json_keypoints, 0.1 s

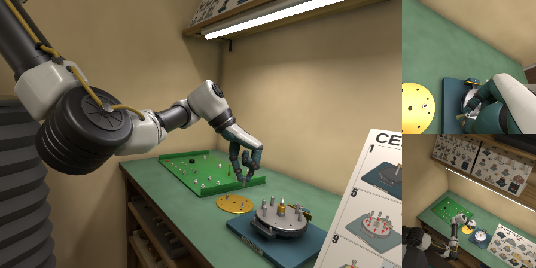R 378 -539 111, -14 -7 -99, 47 -88 -1, 0, tips 15 38 124, 16 57 126, 7 44 65, -10 42 58, -22 42 52. Base. Camera -167 -672 323, 89 42 -19, 44 -90 4
{"arm": {"points": [395.6, -530.8, 229.6, 373.7, -530.3, 111.2, 383.0, -548.0, 111.1], "thumb": [15.1, 38.4, 124.3], "index": [15.9, 56.6, 125.8], "middle": [6.7, 44.2, 65.0], "ring": [-10.0, 41.7, 57.9], "little": [-21.8, 41.6, 52.4]}, "base": [0.0, 0.0, 0.000]}

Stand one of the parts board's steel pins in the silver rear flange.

{"arm": {"points": [362.7, -578.2, 236.0, 339.1, -574.2, 118.0, 345.3, -593.3, 117.8], "thumb": [16.0, 45.9, 122.5], "index": [16.9, 48.9, 123.4], "middle": [6.6, 44.0, 65.2], "ring": [-10.5, 41.2, 58.5], "little": [-21.5, 41.6, 52.3]}, "base": [0.2, 0.0, 0.000]}
